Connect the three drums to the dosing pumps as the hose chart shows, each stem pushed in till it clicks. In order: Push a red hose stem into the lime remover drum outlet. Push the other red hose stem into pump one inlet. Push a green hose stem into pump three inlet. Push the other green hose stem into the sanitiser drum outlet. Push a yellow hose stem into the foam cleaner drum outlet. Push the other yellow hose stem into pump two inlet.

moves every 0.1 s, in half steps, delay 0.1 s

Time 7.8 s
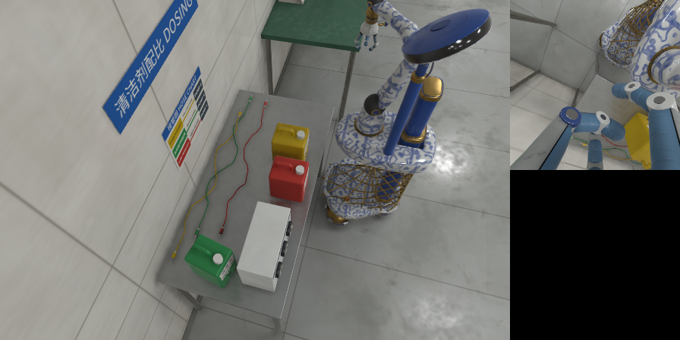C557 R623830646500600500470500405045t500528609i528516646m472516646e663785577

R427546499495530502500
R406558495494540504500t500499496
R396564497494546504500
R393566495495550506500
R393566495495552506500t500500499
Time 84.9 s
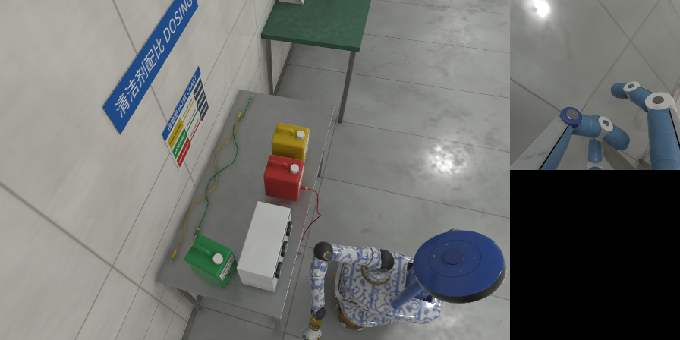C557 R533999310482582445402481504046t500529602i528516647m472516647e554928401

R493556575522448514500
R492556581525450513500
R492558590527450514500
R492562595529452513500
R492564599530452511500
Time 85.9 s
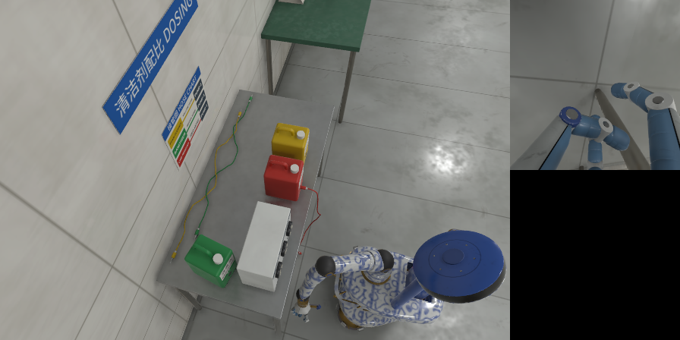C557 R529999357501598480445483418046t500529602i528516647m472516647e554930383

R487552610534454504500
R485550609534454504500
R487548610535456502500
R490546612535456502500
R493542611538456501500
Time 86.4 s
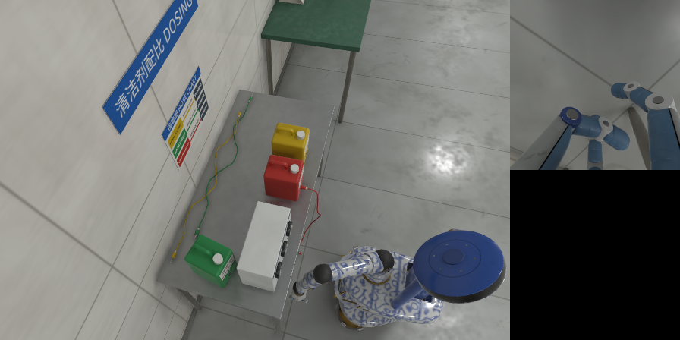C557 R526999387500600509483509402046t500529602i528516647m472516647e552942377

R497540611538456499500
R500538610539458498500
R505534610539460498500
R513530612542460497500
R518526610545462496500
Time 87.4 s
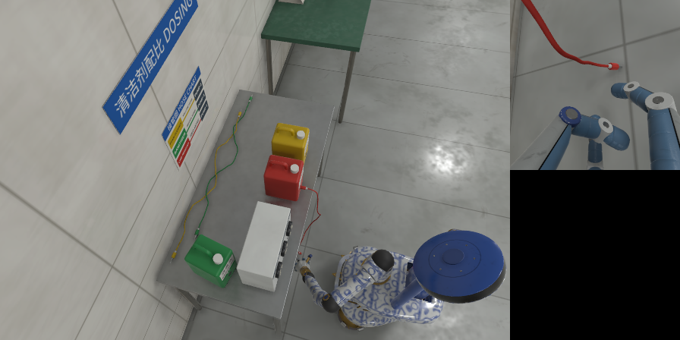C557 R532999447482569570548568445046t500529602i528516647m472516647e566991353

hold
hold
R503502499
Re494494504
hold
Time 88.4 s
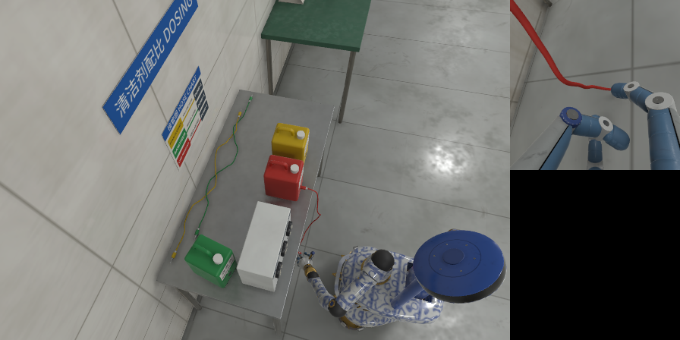C557 R535999453478560577550574456046t500529602i528516647m472516647e573999351

Re478480511
R502500501e467470521
R502500501e449454539
Re435442561
R500502500e429434583
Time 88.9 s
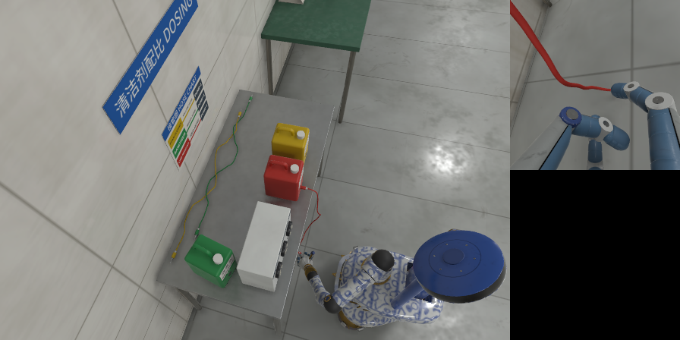C557 R535999453478560577550575456046t500529602i528516647m472516647e565993356

R501500503503500499500e441446585
R508494515510498498500e472482551
R515492523514496498500
R513496518510496498500
hold
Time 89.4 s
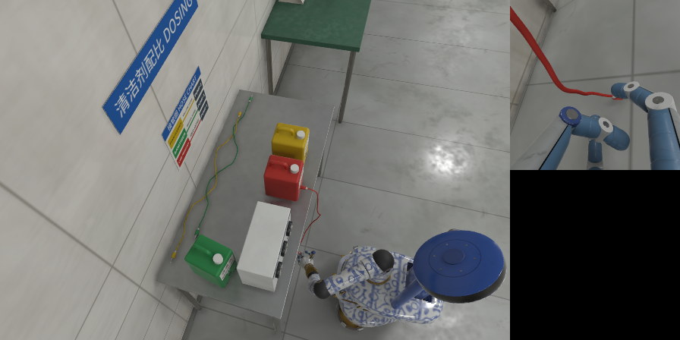C557 R536999456477556580551577461046t500529602i528516647m472516647e554985370

hold
hold
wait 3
R502502501
hold
hold
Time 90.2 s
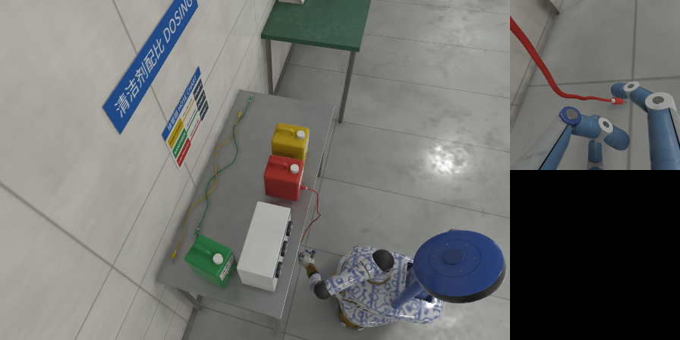C557 R537999457477555581552577463046t500529602i528516647m472516647e555986370

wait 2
R500504500
R500516500e500516500
R500532500e500532500
R500546500e499544502
R500552500e501550503
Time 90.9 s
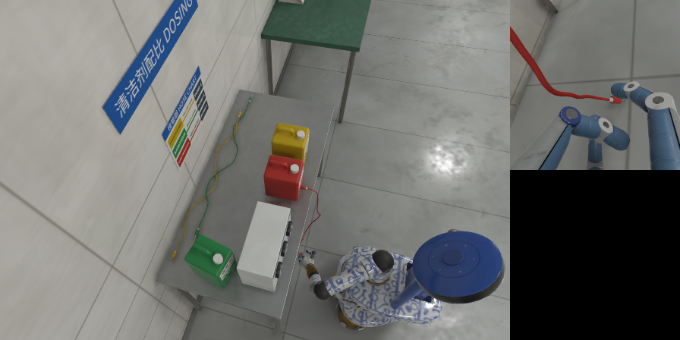C557 R537999457477555580552577463046t500529602i528516647m472516647e555990370

R500550500e501550503
R500544500e500544500
R500542500e500542500
R500540500e500540500
R500538500e500538500
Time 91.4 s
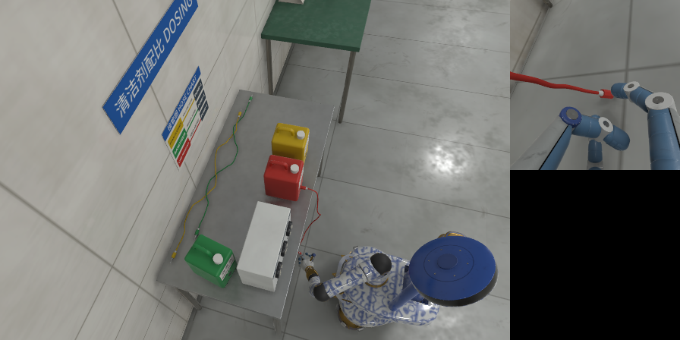C557 R537999457477555581552577463046t500529602i528516647m472516647e555999371

R500538500e500538500
R500536500e501538498
R500532500e499532497
R500518500e497520496
hold
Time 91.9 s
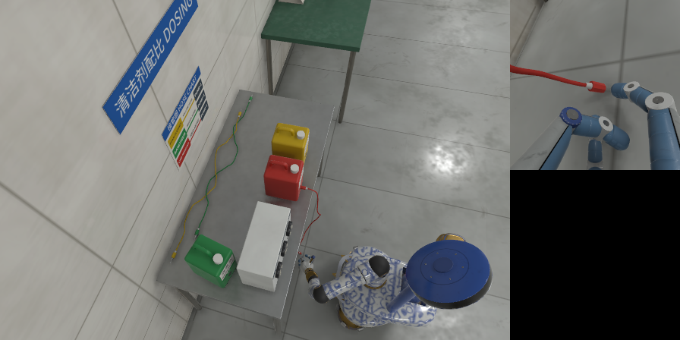C557 R537999457477555580552577463046t500529602i528516647m472516647e555999371

hold
hold
hold
R499502502
R496508512
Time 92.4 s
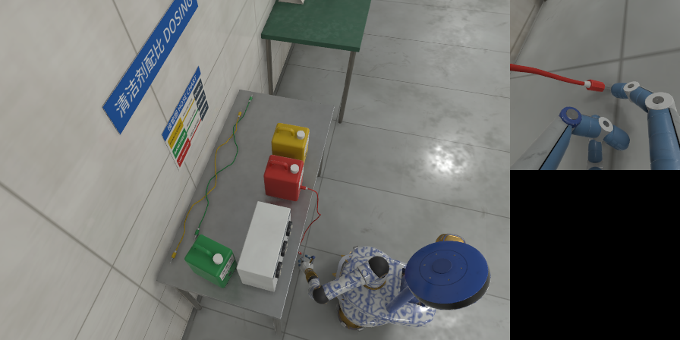C557 R537999457477555580552577463046t500529602i528516647m472516647e555999370

R494514524
R490516533
R485516537
R485512533501500498500
R489508526
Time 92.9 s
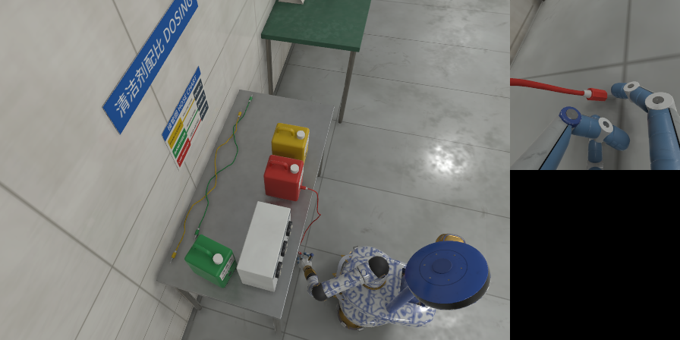C557 R535999464477554581552577463046t500529602i528516647m472516647e554999376

R495502515
R497500505
hold
hold
Ri491495502m509495502
hold
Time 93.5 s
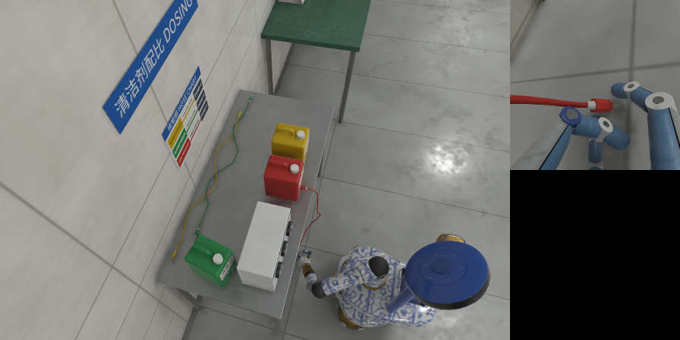C557 R534999467477554581552577463046t500529602i527516647m472516647e554999379

Ri491495502m509495502
Ri489494500m511494500
Ri487493498m512493498
Rm512493498
Ri488494496m512493496
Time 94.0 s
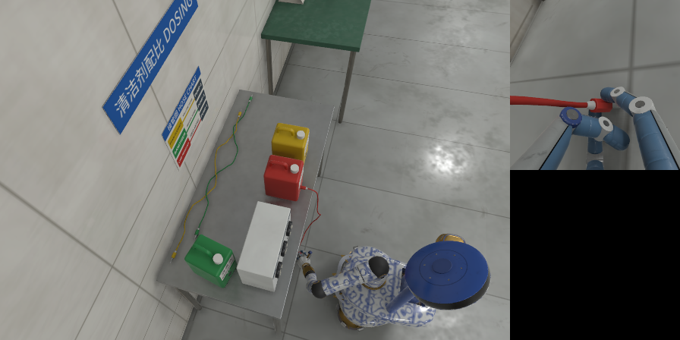C557 R534999467477554581552577463025t500529602i514507649m485508649e554999379

Ri485494494m516493494
Rm516495494
hold
Ri486498495m515498495
hold
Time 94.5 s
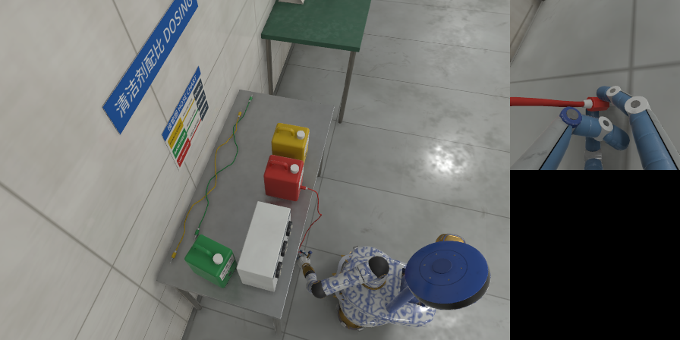C557 R534999467477554581552577463022t500529602i514503649m486503649e554999379

hold
hold
hold
hold
hold
Ri510506501m490506501
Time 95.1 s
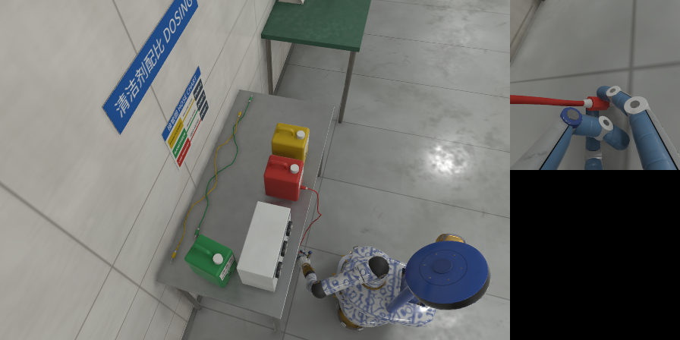C557 R534999467477554581552577463022t500529603i514503650m486504650e554999379

Ri509505499m491505499
Ri509505499m491505499
Ri508505499m491506499
Ri503504499m497504499
Ri500504499m499504499
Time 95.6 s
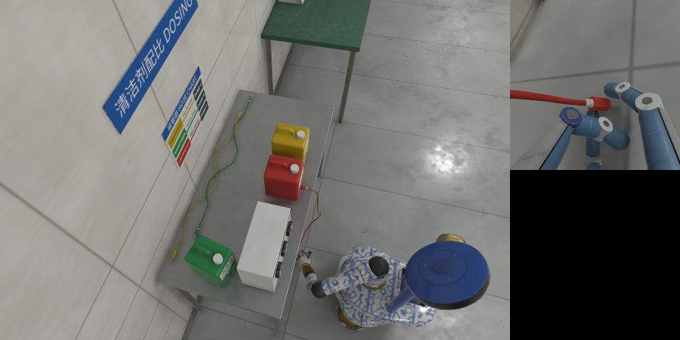C557 R534999467477554581552577463038t500529602i524509649m476510649e554999379

Rm502502498
Ri499502499
hold
hold
hold
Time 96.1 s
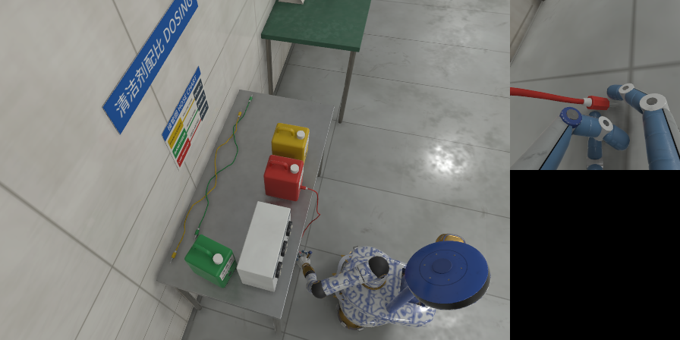C557 R534999467477554581552577463038t500529602i523513647m478513647e554999379

hold
R495498502496502498500
R491496504491502495500
hold
R499498502
R500498500
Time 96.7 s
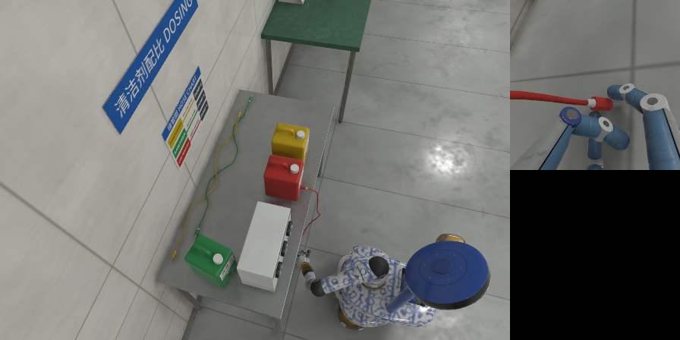C557 R533999468479558579553574460038t500529602i523513647m477513647e553999380

hold
Ri492496500m509495500
Ri491495501m509495501
Ri491495501m509495501
Ri489494499m511494499
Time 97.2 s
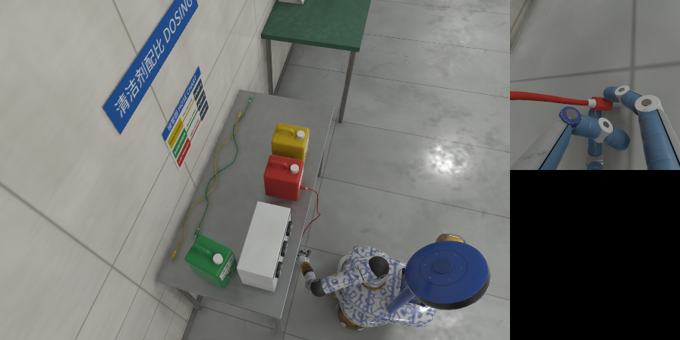C557 R533999468479558579553574460029t500529602i517510648m484509648e552999380

Ri488493498m512493498
Ri487493497m513494497
Ri485494495m516495495
Ri484496495m517497494
Rm516498494
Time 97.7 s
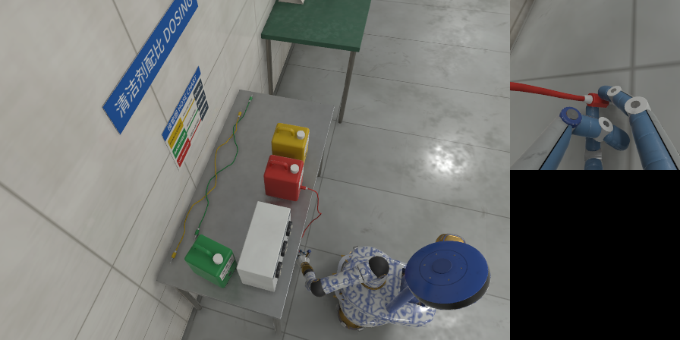C557 R533999468479558579553574460023t500529602i515504650m486503650e552999380

Rm516499494
hold
hold
hold
R500486496499502502500
R500470491498502504500
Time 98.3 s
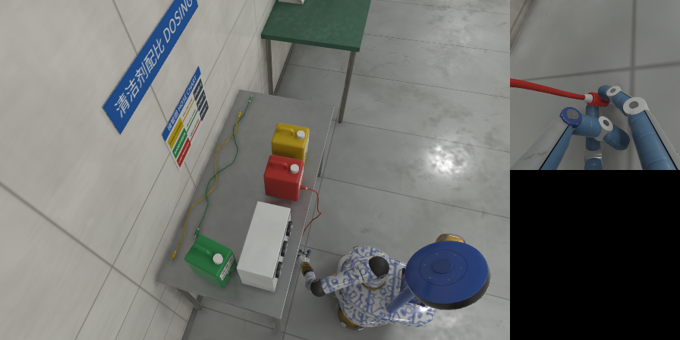C557 R533999468479558579553574460023t500529602i515505651m486504650e552999380

R499452484495502504500
R499440479495504506500
R500424469495506509500
R499414462495506511500
R499422462489510517500
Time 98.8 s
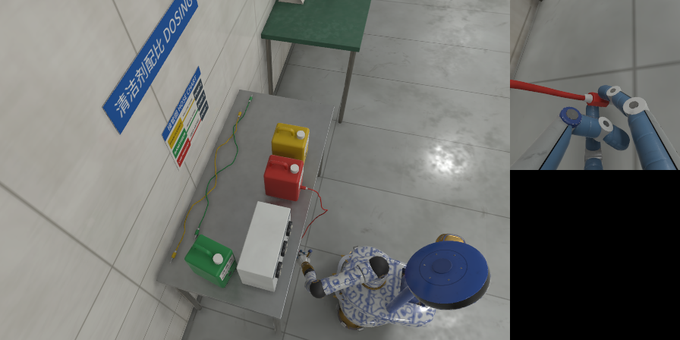C557 R532999462478560577548575456023t500529603i515504651m487504650e551999375

R499434466483516525500
R501444471479520532500
R501448471477520536500
R500448469477520536500
R500444464476520537500
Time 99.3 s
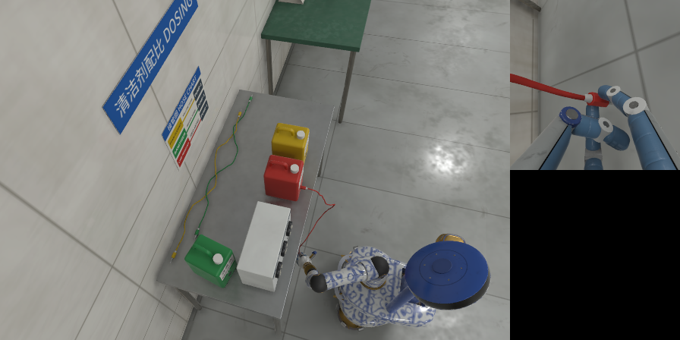C557 R532999453473565571523576439023t500529602i515505651m487504650e550977378

R501440458476520537500e519416530
R500438455477520536500e525418522
R499438450477520536500e529422517
R499438448476520537500e530426515
R501440445476520537500e533434510
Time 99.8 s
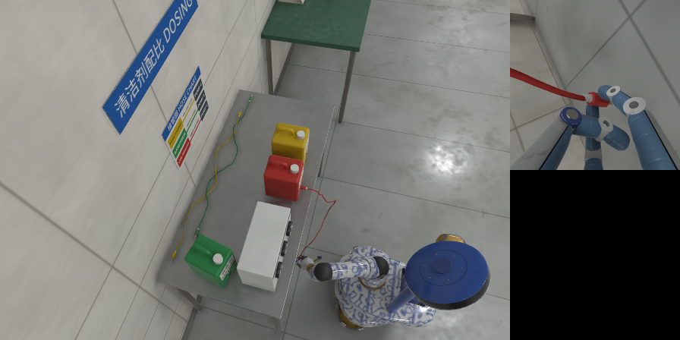C557 R532999441463569562487563423023t500529602i515505651m487504650e555954385

R500442442477520536500e536438505
R502444438477520536500e537444498
R503446437477518536500e537452494
R502450434476518537500e535458489
R502452434476520537500e532464485
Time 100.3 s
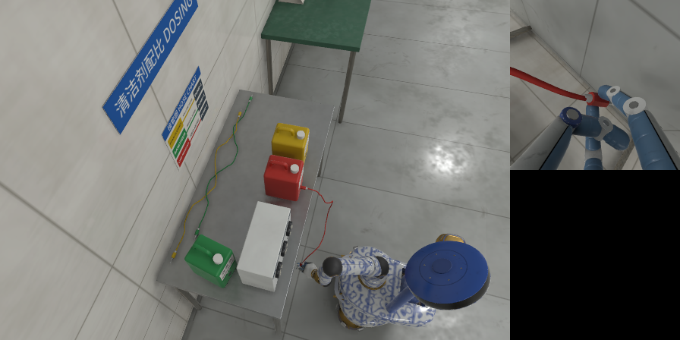C557 R532999425450567556456536418023t500529602i515505651m487504650e565939386

R504454430476520537500e531466478
R505456428477518536500
R505456424477520536500
R504458421477520536500
R504458417477520536500
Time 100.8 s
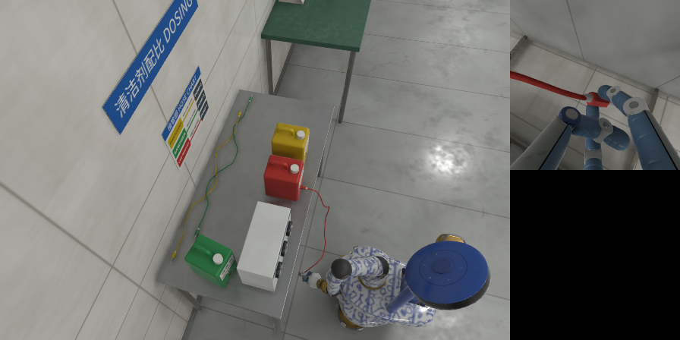C557 R533999406439560552435500424023t500529602i515505651m487504650e573931380

R504458417477520536500
R504458417476520537500
R503460419476518537500
R502462420480518535500
R503464428482516531500
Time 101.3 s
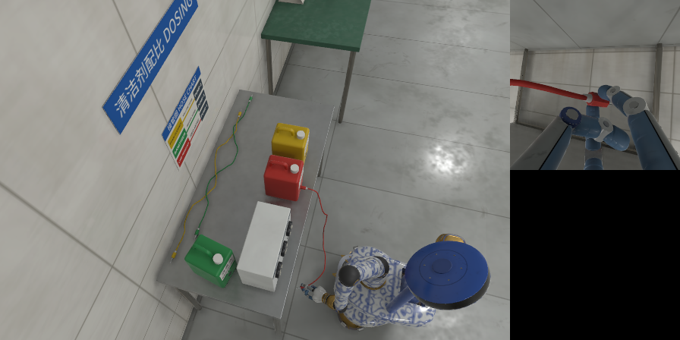C557 R534999384430549552429462441023t500529602i515504651m487504650e581928371

R502470438484514528500
R501476449486512522500
R501482462489508517500
R500486473492506512500
R499492488
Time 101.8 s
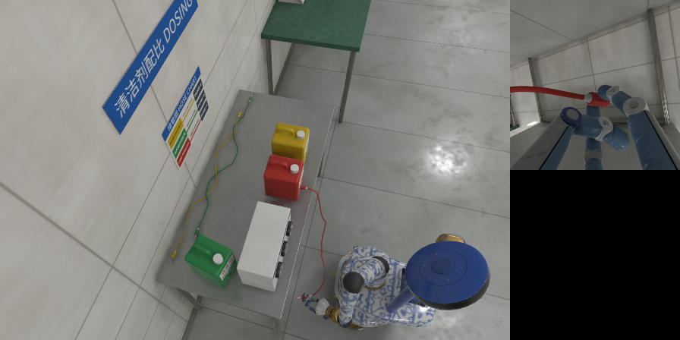C557 R535999369427541554434439456023t500529602i515504651m487504650e584929364

R500498496
hold
hold
hold
hold
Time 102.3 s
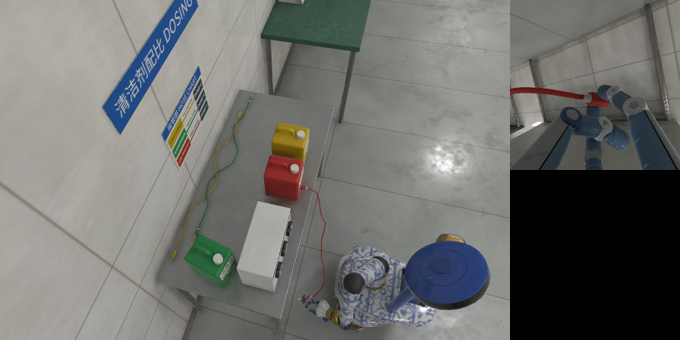C557 R535999368426540555435437458023t500529602i515504651m487504650e585929363

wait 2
R500498500
R500492500e501494498
R500484500e501486498
R500478500e499480497
R500474500e499474497
R500466500e499468497
